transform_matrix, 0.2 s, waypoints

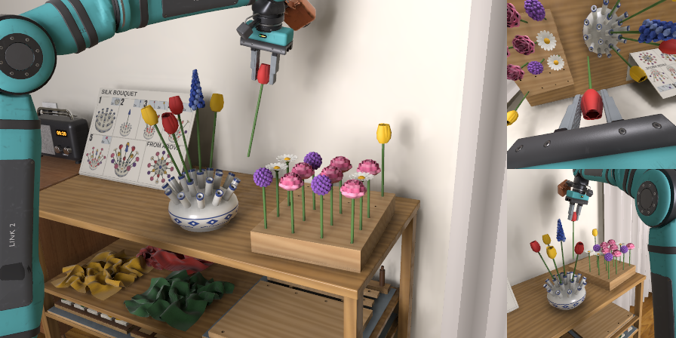R 413 574 362, -18 22 -96, -97 13 21, 34. Base. Camera 740 -611 570, -28 90 -34, 96 28 -6
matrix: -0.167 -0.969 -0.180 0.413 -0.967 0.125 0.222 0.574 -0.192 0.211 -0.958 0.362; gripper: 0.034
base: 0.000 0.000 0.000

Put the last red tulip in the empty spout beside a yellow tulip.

matrix: -0.125 -0.963 -0.240 0.361 -0.977 0.077 0.200 0.561 -0.174 0.259 -0.950 0.344; gripper: 0.024
base: 0.000 0.000 -0.001
